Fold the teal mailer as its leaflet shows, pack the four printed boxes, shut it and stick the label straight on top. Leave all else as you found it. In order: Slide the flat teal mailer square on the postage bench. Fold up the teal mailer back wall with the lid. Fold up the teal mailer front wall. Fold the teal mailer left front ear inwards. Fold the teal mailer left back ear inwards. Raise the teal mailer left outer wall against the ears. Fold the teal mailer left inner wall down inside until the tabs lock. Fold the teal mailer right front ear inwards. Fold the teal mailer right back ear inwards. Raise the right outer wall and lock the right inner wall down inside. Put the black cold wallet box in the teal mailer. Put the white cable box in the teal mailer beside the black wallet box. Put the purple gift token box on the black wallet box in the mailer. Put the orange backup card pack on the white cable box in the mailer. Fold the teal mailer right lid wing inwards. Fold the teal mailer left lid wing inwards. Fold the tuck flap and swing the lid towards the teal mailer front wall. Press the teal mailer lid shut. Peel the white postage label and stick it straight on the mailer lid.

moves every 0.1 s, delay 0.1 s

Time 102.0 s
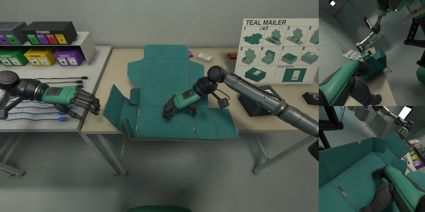C550 R521624335498600501401498483096t516490622i521604625m504607625r487607622l472604602e593570276 L434604323545589500411545500067t515494624i521413625m504413625r488412621l473410609e391581246 E500542

R502480498499501497500 L500502517487492496500t500507500i500492500m500492500r500492501l500493497
R494474497499508497500t500499501m501495500 L500502520485491495500t500513500i500487500m500487500r500487500l499489495
R487479494499515497500t501497501m501504499 L499500517486491495500t500516499i500485499m500484500r500485500l500490496
R484486491499519498500t502497500m501507498e508493497 L498500516486490495500
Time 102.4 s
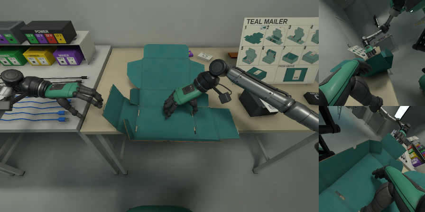C550 R519616333501600499400501494096t514490623i521604625m504600627r487607622l472604602e596567275 L434605329552585487415549480094t515508624i521399625m503399625r487398622l473403606e394580252 E500542

R484488491500519498500 L498501517486490496500l499493496
R485488492500519498500t501499500 L500503518485490496500l499495497
R485488493499519498500 L500503518486490496500l499496498
R484488493499520498500 L501503518486490496500l500499500
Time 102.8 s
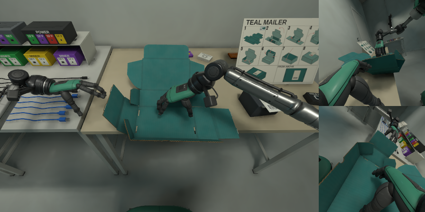C550 R512610330504600498403504522096t515488623i521604625m504606625r487607622l472604602e598565274 L434605337559577478423547457096t515512623i521395624m503394625r487394622l472396602e397580258 E500542

R484488492499520498500 L501503518486490496500l500499500
R484488491499519499500 L503504518486490496500
R484488492499519499500 L504505518486490496500
R484488492499519498500 L506506519485490496500
